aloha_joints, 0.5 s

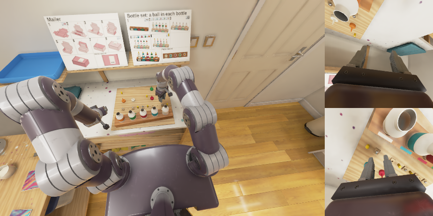R joints -13 51 15 69 0 47 -31, 544 -74 112, -2 0 -100, -69 72 2, 29. L joints 23 2 44 120 0 -31 0, 432 349 200, 66 28 -70, -39 92 1, 68. Torso joints 794. Base. Camera 14 -8 807, 54 -7 -84, -13 -99 0
[0.410, 0.030, 0.773, 2.090, -0.008, -0.548, -0.004, 0.72, -0.232, 0.887, 0.261, 1.198, 0.007, 0.815, -0.534, 0.30, 0.794, 0.000, 0.000, 0.000]

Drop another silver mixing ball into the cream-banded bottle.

[0.410, 0.029, 0.773, 2.091, -0.008, -0.549, -0.003, 0.72, -0.222, 1.029, 0.282, 1.114, 0.001, 0.728, -0.531, 0.30, 0.794, 0.000, 0.000, 0.000]
